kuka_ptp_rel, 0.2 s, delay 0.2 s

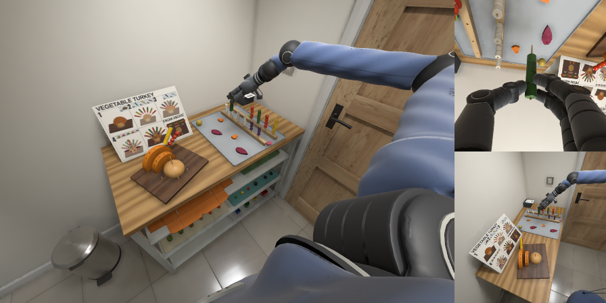R joints 115 78 -114 105 -43 3 10, 851 -525 236, 64 31 -70, -36 93 8, 9, tips 0 -17 175, 15 14 177, -15 16 178. Torso joints 703. Base. Camera 126 -52 663, 62 -37 -69, -51 -86 0

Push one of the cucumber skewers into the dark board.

PTP_REL {A1 -1.62, A2 -1.58, A3 1.40, A4 2.77, A5 0.64, A6 -1.26, A7 4.05}
GRIP(0.0)
SET_torso({t1 1.7})
